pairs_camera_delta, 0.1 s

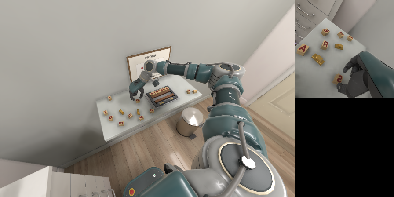R -69 -3 639, 1 64 77, -94 27 -22, 17, tips 15 24 125, 15 70 125, 6 44 74, -10 40 66, -22 39 60. Camera 1380, 0 -64 -77

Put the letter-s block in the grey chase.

position x=+0 y=+8 z=+10 rotation rx=-0.1 ry=-0.4 rz=-0.4 grip=-1 thumb thumb_x=+0 thumb_y=+0 thumb_z=-1 index index_x=+0 index_y=-1 index_z=+0 middle middle_x=+0 middle_y=+0 middle_z=-1 ring ring_x=+0 ring_y=+0 ring_z=+0 little little_x=+0 little_y=+0 little_z=+0
